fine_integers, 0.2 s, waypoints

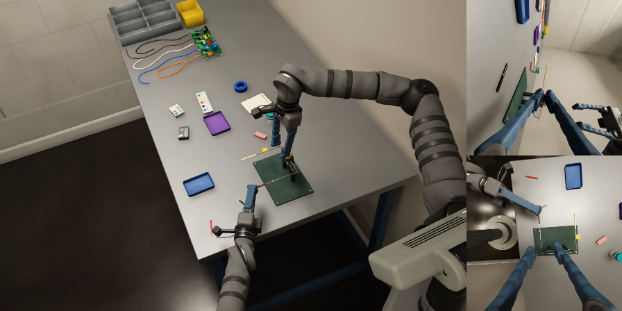R 570 -385 218, 8 14 -99, 86 -50 0, 40. L 619 -282 88, 42 -91 -1, -1 -1 100, 3. Camera 66 438 1288, 43 -51 -75, -83 -55 -10
56966,-38460,21844,-26504,-15246,-2171,4000,61858,-28156,8796,15546,3277,3533,332

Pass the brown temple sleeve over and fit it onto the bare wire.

56945,-38517,21839,-26504,-15243,-2179,4000,60979,-29287,8796,15560,3223,3487,27
